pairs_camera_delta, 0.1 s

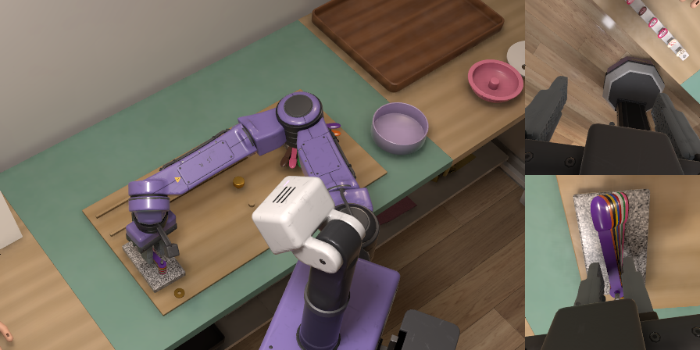R -232 163 1855, -6 58 81, 73 -52 43, 23. L -451 353 1375, -4 60 80, 37 -73 57, 94. Base. Camera 1655, 4 -60 -80

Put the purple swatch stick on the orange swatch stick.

R: position x=+0 y=-1 z=-1 | L: position x=+0 y=+0 z=+0 | base forward=+0 left=+0 turn_left=+0.0
